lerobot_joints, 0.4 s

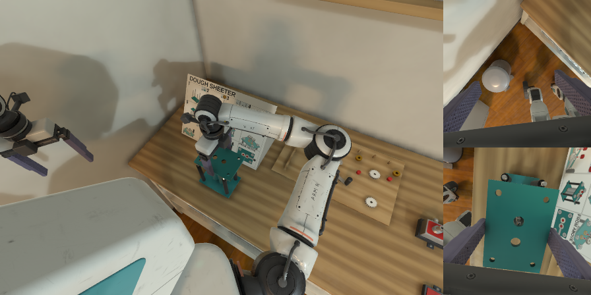R joints 101 49 -87 106 -80 99 17, 439 -225 212, 0 0 -100, 65 -76 0, 104. L joints 131 31 -115 73 123 -99 37, 509 222 348, 0 0 -100, 0 -100 0, 128. Torso joints 393. Base. Camera 44 -180 890, 54 -8 -84, -30 -95 -10
{"right_j1.pos": 101.0, "right_j2.pos": 49.5, "right_j3.pos": -86.8, "right_j4.pos": 106.0, "right_j5.pos": -80.1, "right_j6.pos": 99.0, "right_j7.pos": 17.3, "right_grip.pos": 81, "left_j1.pos": 131.0, "left_j2.pos": 31.2, "left_j3.pos": -115.0, "left_j4.pos": 73.3, "left_j5.pos": 123.2, "left_j6.pos": -98.6, "left_j7.pos": 36.9, "left_grip.pos": 100, "t1.pos": 393.3, "forward.pos": 0.0, "left.pos": 0.0, "turn_left.pos": 0.0}

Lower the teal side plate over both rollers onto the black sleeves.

{"right_j1.pos": 101.1, "right_j2.pos": 46.3, "right_j3.pos": -89.0, "right_j4.pos": 102.5, "right_j5.pos": -80.8, "right_j6.pos": 97.1, "right_j7.pos": 17.1, "right_grip.pos": 73, "left_j1.pos": 130.9, "left_j2.pos": 31.3, "left_j3.pos": -115.1, "left_j4.pos": 73.6, "left_j5.pos": 123.1, "left_j6.pos": -98.4, "left_j7.pos": 37.0, "left_grip.pos": 100, "t1.pos": 394.5, "forward.pos": -0.1, "left.pos": 0.0, "turn_left.pos": 0.0}
